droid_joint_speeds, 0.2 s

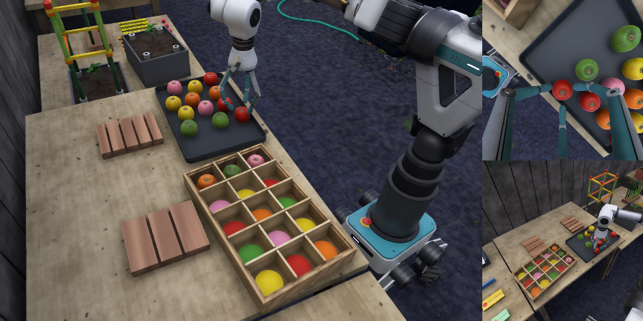R joints 119 86 -107 110 -88 93 -76, 434 -414 61, 1 0 -100, 18 -98 0, 52, tips 0 -33 200, 28 16 199, -28 16 199. Torso joints 239. Base. Camera 927 349 736, -38 -59 -71, -84 54 1

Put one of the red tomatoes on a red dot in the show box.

[-0.09, 0.01, -0.04, 0.01, -0.05, -0.12, 0.00, 0.70, 0.000, 0.000, 0.000, 0.000, 0.000, 0.000, 0.000, 0.000, 0.000, 0.000, 0.000, 0.000, 0.00]
